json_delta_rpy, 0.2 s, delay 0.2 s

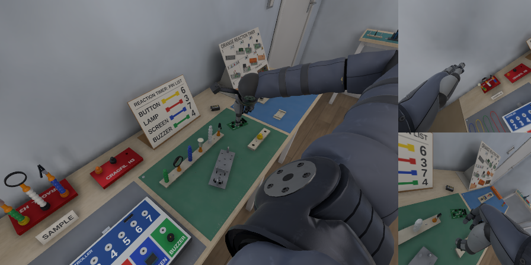R 373 -610 136, 0 0 -100, 50 -87 0, 23, tips 15 20 124, 15 74 125, 6 43 74, -10 41 66, -21 39 60. L 468 58 483, 0 0 -100, -100 0 0, 29, tips 56 -104 74, 27 -143 97, 5 -153 102, -18 -145 97, -40 -123 85. Base. Head -50 42. Camera 104 -64 602, 48 -56 -67, -76 -65 0

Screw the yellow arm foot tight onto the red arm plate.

{"right": {"position": {"x": -26.8, "y": -30.9, "z": -9.5}, "rotation": {"roll": -0.2, "pitch": 0.3, "yaw": -3.1}}}
